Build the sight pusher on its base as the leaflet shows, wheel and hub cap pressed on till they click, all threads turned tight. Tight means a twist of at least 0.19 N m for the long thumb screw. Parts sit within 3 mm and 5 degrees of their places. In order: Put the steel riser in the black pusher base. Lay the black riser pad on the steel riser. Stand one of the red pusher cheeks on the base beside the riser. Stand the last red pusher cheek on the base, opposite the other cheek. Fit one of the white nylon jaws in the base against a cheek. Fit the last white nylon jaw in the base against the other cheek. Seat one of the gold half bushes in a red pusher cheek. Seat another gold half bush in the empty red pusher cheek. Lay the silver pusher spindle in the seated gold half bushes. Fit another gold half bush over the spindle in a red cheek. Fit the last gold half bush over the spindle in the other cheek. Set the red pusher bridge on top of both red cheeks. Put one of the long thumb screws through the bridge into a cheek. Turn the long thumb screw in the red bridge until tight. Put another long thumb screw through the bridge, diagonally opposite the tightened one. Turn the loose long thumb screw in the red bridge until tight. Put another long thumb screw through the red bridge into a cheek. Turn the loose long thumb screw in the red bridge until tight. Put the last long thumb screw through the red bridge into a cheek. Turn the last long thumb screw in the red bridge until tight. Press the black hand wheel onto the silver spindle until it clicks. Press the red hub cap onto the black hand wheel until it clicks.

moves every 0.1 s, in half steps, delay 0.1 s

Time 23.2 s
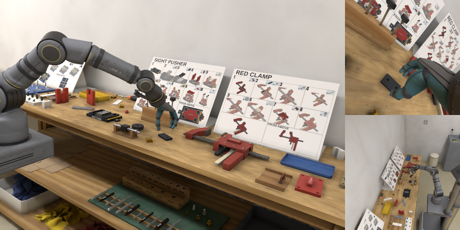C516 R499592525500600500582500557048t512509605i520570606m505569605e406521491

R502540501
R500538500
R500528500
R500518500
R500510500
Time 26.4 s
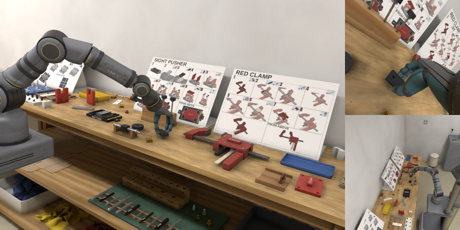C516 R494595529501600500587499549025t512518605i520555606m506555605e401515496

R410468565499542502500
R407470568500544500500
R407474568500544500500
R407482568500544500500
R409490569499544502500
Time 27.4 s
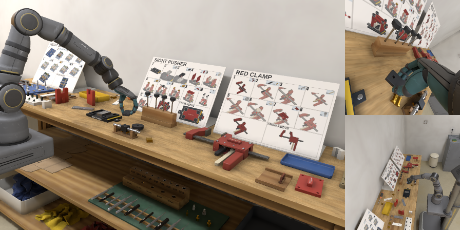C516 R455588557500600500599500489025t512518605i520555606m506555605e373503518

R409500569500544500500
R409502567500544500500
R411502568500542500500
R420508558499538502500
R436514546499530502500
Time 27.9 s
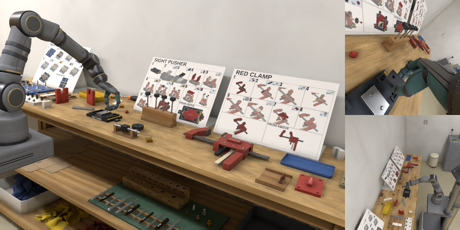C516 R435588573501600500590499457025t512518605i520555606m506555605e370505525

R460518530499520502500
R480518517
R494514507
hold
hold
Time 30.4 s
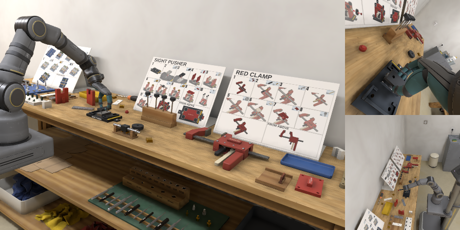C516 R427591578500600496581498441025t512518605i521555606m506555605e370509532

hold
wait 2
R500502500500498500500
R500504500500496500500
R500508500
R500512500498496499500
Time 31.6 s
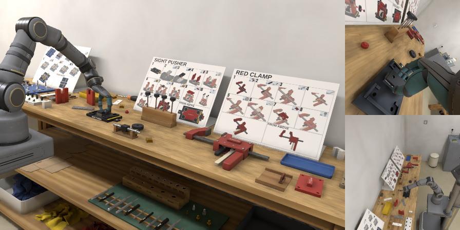C516 R427594578500600495582497443025t512518605i521555606m506555605e370509533

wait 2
Rt501510498i499495498m499495498
Rt499500500i500499500m500499500
Rt500499500i500501500m500501500
Rt500499500i500502500m500502500
R500500500t500499500i500502500m500503500
Rt500498500i500503500m500503500
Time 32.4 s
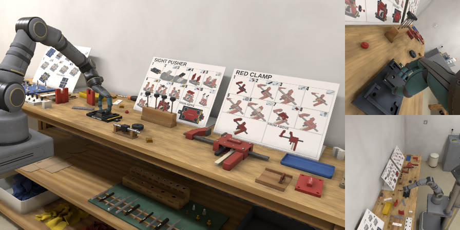C516 R427594578500600495582497443029t512515605i521557606m506557605e370509533

Rt501493500i500511500m500509500
Rt501494500m500509500
Rt501497500
Rt500501500
Rt500501500
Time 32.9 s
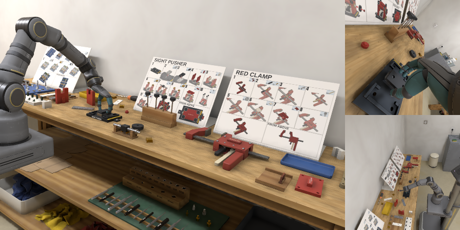C516 R427594578500600495582497443045t513510605i521568606m506567606e370509533

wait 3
R502490501t500501500
R500478500
R496462507502494501500
R491452518502486501500
R482450534502476501500
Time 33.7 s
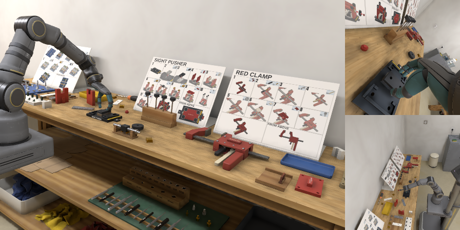C516 R426590579500600496583498445044t513511605i521568606m506567606e369509532

R473452548500466500500
R467456557502458501500
R465460561502454501500
R465464563502454501500
R465468563502454501500
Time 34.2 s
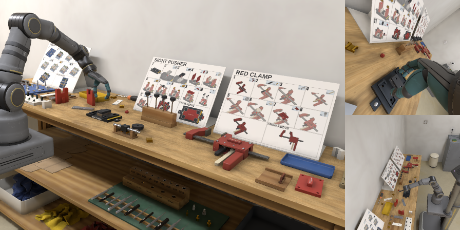C516 R420580590501600497596498471044t513511605i521568606m506567606e366506528

R463478562502454501500
R463486562502454501500
R463494562502454501500
R465498563501454502500
R465500563501454502500
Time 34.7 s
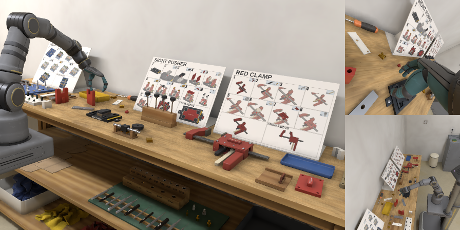C516 R411576606501600498600499510044t513511605i521568606m506567606e365506529

R465500563501454502500
R465502563504454501500
R465504561504454501500
R465506561501454502500
R465504561501456502500
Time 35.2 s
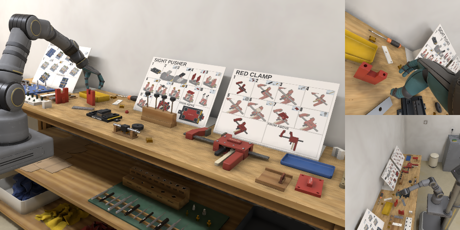C516 R403577618501600500591499540044t513511605i521568606m506567606e365507531

R467508557501458502500
R473512550501464502500
R482516534501474502500
R489516522502484501500
hold
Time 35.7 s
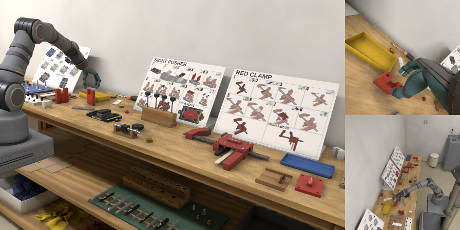C516 R397580630499600500576501565044t513511605i521568606m506567606e367511536

hold
hold
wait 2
R502506499t500505500i499495500m500495500
R503514497t500505499i499497499m500497499
R503528497t500502500m500498500
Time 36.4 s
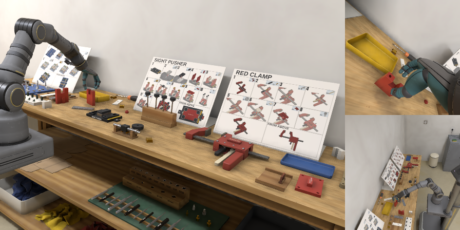C516 R397581630500600500576500565039t513513605i520566606m506565606e367511536

R501536496500498500500t500502500i500497500m500498500
R501540496t500508499i500494499m500495499
R501534498t500501500i500499500m500499500
R502526499i500501500
R502518501
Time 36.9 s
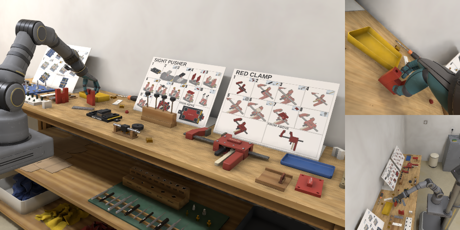C516 R397589630500600500575500566032t513518604i520562605m506562605e367512538

R502510499
hold
hold
hold
Rt500505500i500495500m500495500
hold
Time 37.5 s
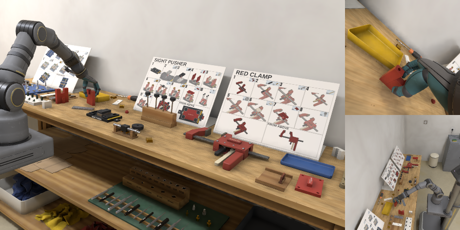C516 R397590630500600500575500566032t513517605i520562605m506562605e367513539

Rt500505500i500495500m500495500
Rt500504500i500495500m500495500
Rt500504500i500495500m500495500
Rt500504500i500495500m500495500
Rt500504500i500495500m500495500
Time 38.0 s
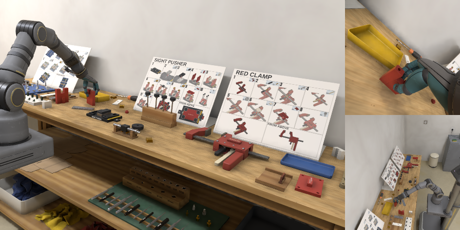C516 R397590630500600500575500566017t513524605i520554605m506554605e367513539

Rt500504500i500495500m500495500
Rt500502500i500495500m500499500
Rt500504499i500499499m500498499
Rt501509497i499497498m499496498
Rt501514495i499495498m499494497
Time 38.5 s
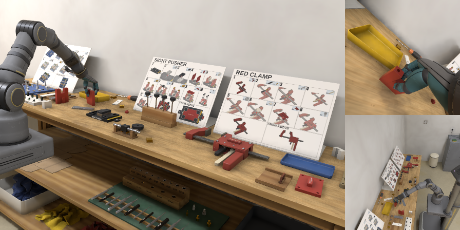C516 R397590630500600500575500566013t513526605i520551605m506551605e367513539

R500496500i499494498
R502486499500502500500t501513496i499493498m500493497
R504474495500506500500
R508464486501512498500
R512460474501522496500
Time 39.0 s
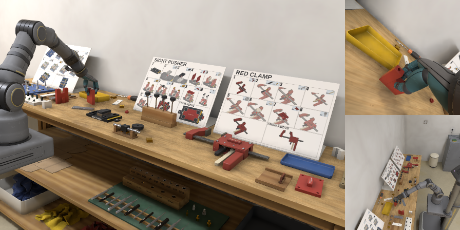C516 R397588629500600500577500564011t513527604i520551605m506551605e367512538

R515462463502532494500
R517466455502538494500
R520470452502542494500
R523472450502542494500
R521476450500544494500
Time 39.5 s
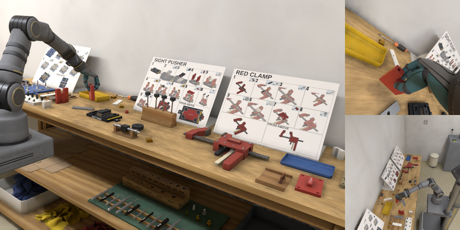C516 R400580621504600501590496543011t513527604i520551605m506551605e364509534

R523480450500544492500
R520486452500544492500
R522490452498542493500
R520496452498542493500
R523498450498544493500
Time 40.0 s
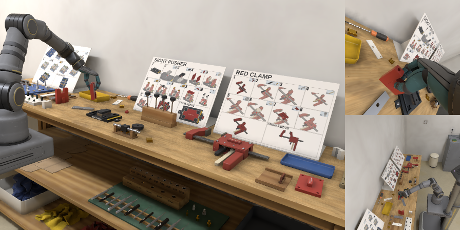C516 R405577610510600499599491511011t513527604i520551605m506551605e362507531

R520500452498544493500
R520502452498544493500
R522504452495542494500
R522506452495542494500
R522506452495544494500
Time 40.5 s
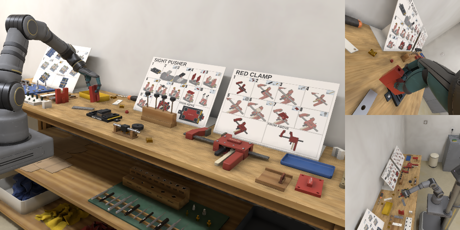C516 R410578599513599494596485478011t513527604i520551605m506551605e361508533

R522508452495544494500
R522510454495542494500
R521514458495536494500
R516518467497530497500
R511520478497520497500
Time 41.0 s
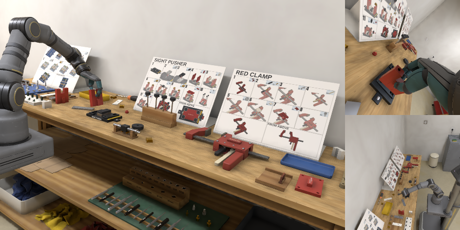C516 R414581588514598486583480448011t513527604i520551605m506551605e363510537

R506518487
R504514495
hold
hold
R500498500
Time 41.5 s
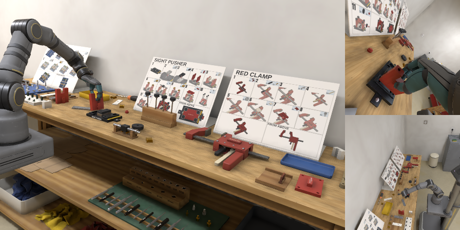C516 R415584586514598484581479445011t513527604i520551605m506551605e363512538

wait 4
R502500499
R502504499
R502506499500498500500
R502506499
R502504501
R501502502
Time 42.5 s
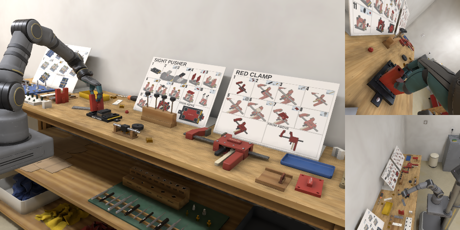C516 R415585586515598484581479445011t513527604i520551605m506551605e363512538

R501500504
R501500504501500502500
R502500501507498506500
R506500495510498509500
R509500492515498513500
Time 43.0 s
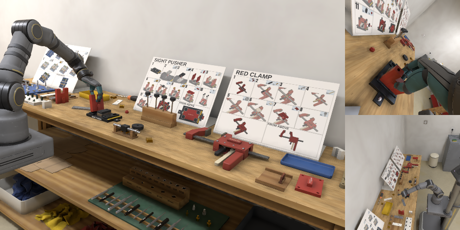C516 R415586587513598486582482446011t513527604i520551605m506551605e363511537

R509500490517500513500
R509500490516498515500
R509500490515498513500
R509502492511498512500
R507504492508500509500
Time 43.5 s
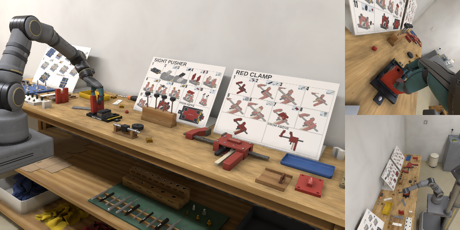C516 R417586586504600497584495445011t513527604i520551605m506551605e365508533

R504504493
R504504495
Rt500513496
hold
hold
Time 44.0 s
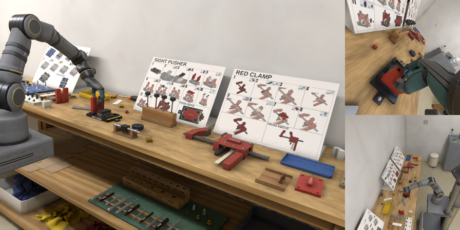C516 R417587584500600500584500445011t513527604i520551605m506551605e365507531

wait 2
Rt500506498i499497499m500497499
Rt501500500i500500501m500499500
Rt500499500i500501500m500501500
Rt500499500i500502500m500502500
R500500500t500498500m500502500
Rt500497500i500503500m500503500
Rt500493500i500507500m500508500
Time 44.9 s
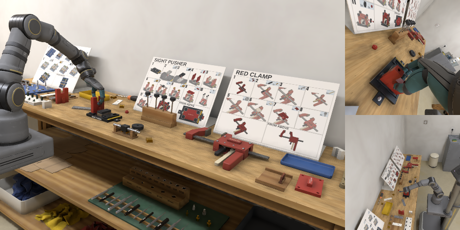C516 R417587584500600500584500445016t513524604i520553606m506553606e365507531

Rt500495500i500507500
Rt500496500
hold
hold
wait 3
R502490499t500498500i500502500m500502500
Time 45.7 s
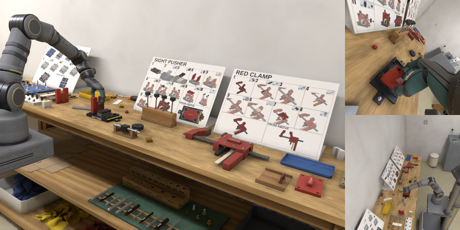C516 R417587584500600500584500445030t513518604i520560606m506561606e365507531

R502478499
R502458499500498500500
R500446500500494500500
R500444500500484500500
R500450500500474500500
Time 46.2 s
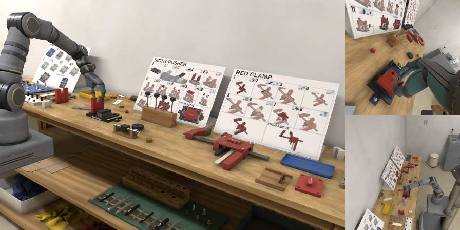C516 R417580584500600501585500447034t513516604i520562606m506563606e365506529

R502458499500464500500
R500466500500458500500
R497472503500456500500
R489478507500454500500
R481484515500454500500
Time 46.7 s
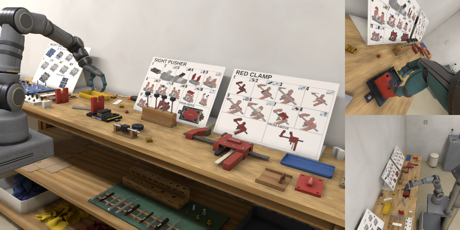C516 R417571585500600501596500473034t513516604i520562606m506563606e363502520

R473492521500454500500
R467496526500454500500
R462498529500454500500
R462498529500454500500
R462500529500456500500
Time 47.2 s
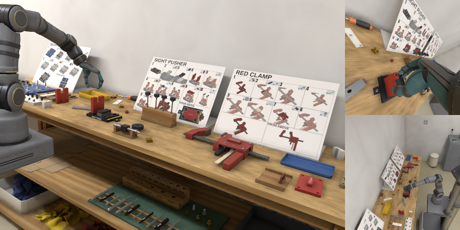C516 R410570590500600500600500509034t513516604i520562606m506563606e362501513

R464500529499456502500
R462500529499456502500
R462500529499454502500
R462500529502454501500
R462500529502454501500
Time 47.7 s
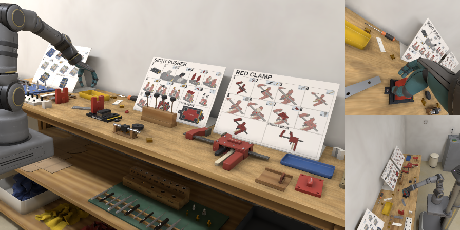C516 R401570596500600500590500543034t513516604i520562606m506563606e361500510

R462500529502454501500
R462498529500454500500
R462498529500454500500
R462500529500456500500
R464500529499456502500
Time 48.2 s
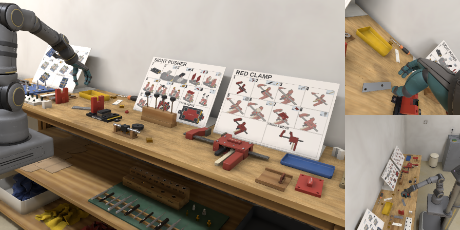C516 R392570603500600500570500572034t513516604i520562606m506563606e360500509

R464500529499456502500
R464498529499454502500
R462500529502454501500
R462500529502454501500
R462500529502454501500
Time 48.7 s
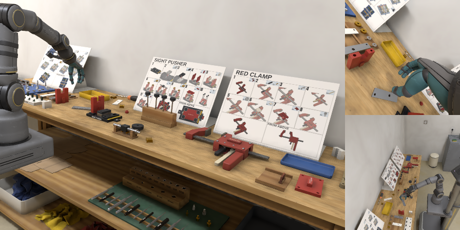C516 R383570610500600500538500593034t513516604i520562606m506563606e361500511

R464500529500454500500
R462498529500454500500
R462500529500454500500
R462498529500454500500
R462500529500454500500
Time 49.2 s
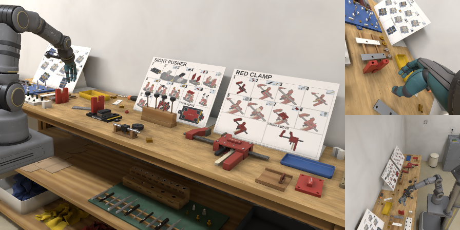C516 R375570616500600500507500600034t513516604i520562606m506563606e362501515

R462500529500454500500
R464500529499454502500
R462500529499454502500
R464500529501454502500
R463500527502454501500
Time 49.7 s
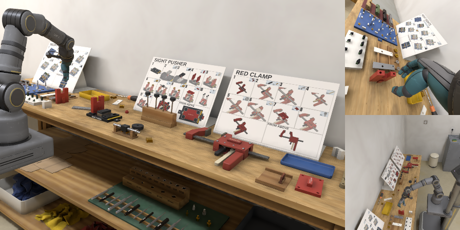C516 R367570623500600499472501596034t513516604i520562606m506563606e364504523

R467502526500454500500
R473508521500454500500
R481516515500456500500
R491522508501456502500
R497526503499456502500
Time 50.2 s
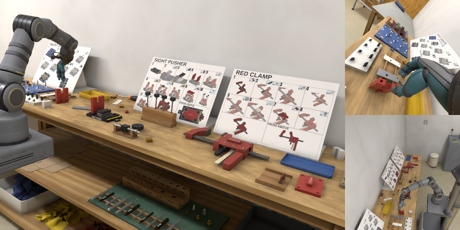C516 R360572628501600500440501580034t513516604i520562606m506563606e368508532

R502532501500458500500
R502534499500464500500
R502530499500474500500
R502524499500484500500
hold
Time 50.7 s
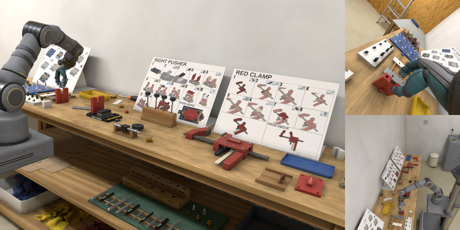C516 R360579628500600499420501560034t513516604i520562606m506563606e373514539

hold
R501500498
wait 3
R502506499
R503514497
R501526496501500502500
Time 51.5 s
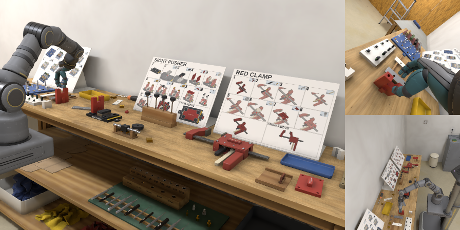C516 R360580628501600500419501559034t513516604i520562606m506563606e373514539

R502534494
R501540496
R503536497
R502528499
R502518499
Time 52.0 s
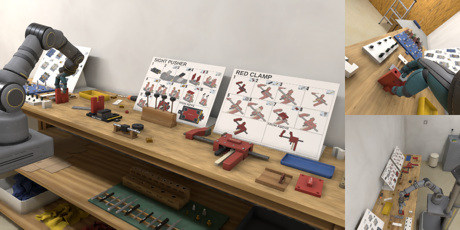C516 R360588627500600500419500559034t513516604i520562606m506563606e375516541

hold
R500504500
hold
hold
hold
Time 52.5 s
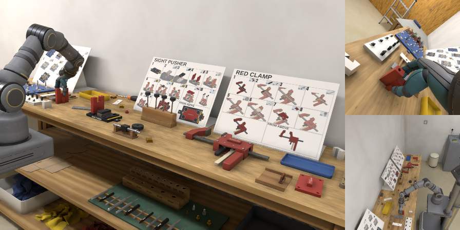C516 R360590627500600500419500559034t513516604i520562606m506563606e375516541

Rt500503500i500496500m500496500
Rt500505500i500494500m500494500
Rt500505500i500494500m500494500
Rt500505500i500494500m500494500
Rt500504500i500494500m500494500
Rt500504500i500494500m500494500
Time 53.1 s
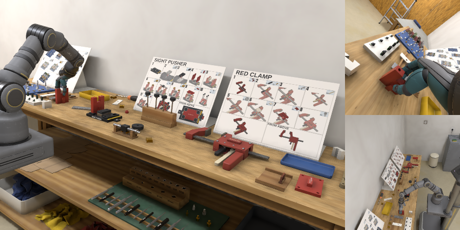C516 R360590627500600500419500559022t513521604i520556606m506556606e375516541

Rt500504500i500494499m500494499
Rt500504500i500493499m500493499
Rt500502499i500498499m499498499
Rt501508498i499497499m499497499
Rt501513496i499495498m499496497
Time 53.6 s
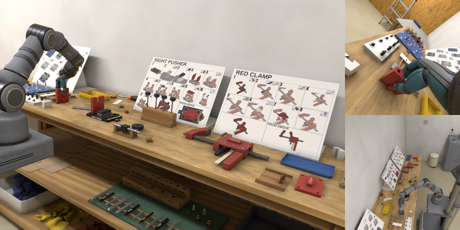C516 R360590627500600500419500559013t513524605i521549606m506549606e375516541

Rt501514496i499494498m500494497
R502496499t501514496i499492498m500493497
R502488499
R502474499500502500500
R502452501500510500500
